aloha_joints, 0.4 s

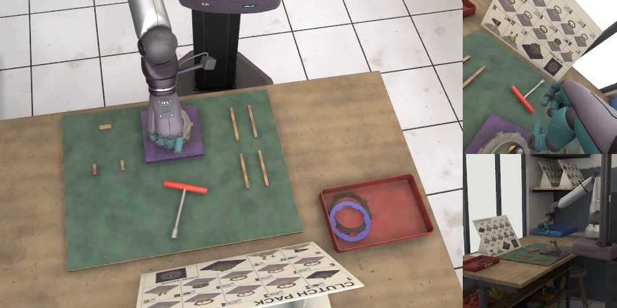R joints 62 44 59 108 -66 22 26, 556 -94 966, -2 -2 -100, 99 14 -2, 19, tips 17 23 107, 17 70 108, 6 43 75, -10 40 66, -21 39 59. Torso joints 706. Base. Camera 1056 -9 1949, -42 4 -90, 0 100 4
[1.082, 0.771, 1.036, 1.887, -1.144, 0.381, 0.459, 0.20, 0.017, 0.023, 0.107, 0.017, 0.070, 0.108, 0.006, 0.043, 0.075, -0.010, 0.040, 0.066, -0.021, 0.039, 0.059, 0.706, 0.000, 0.000, 0.000]

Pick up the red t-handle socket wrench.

[1.087, 1.279, 1.411, 1.489, -0.935, 0.871, -0.577, 0.18, 0.017, 0.024, 0.107, 0.017, 0.067, 0.107, 0.006, 0.043, 0.074, -0.010, 0.040, 0.066, -0.022, 0.039, 0.059, 0.707, 0.000, 0.000, 0.000]
